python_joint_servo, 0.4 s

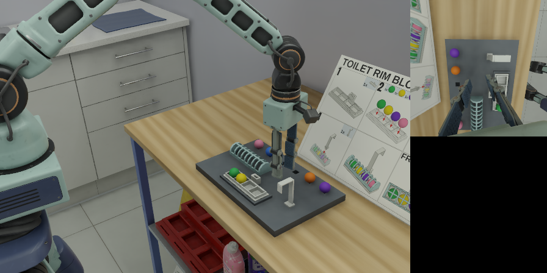R joints 0 54 -20 82 22 48 42, 594 -126 85, -1 0 -100, -94 -35 1, 40. Torso joints 435. Base. Camera 53 -860 693, 36 79 -50, 89 -45 -7
arm.servo_j([-0.006, 0.943, -0.353, 1.430, 0.383, 0.844, 0.739])
arm.gripper.move(0.040)
torso.move(0.435)
base.move(0.000, 0.000, 0.000)

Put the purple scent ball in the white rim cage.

arm.servo_j([0.088, 1.141, -0.401, 1.023, 0.417, 1.047, 0.931])
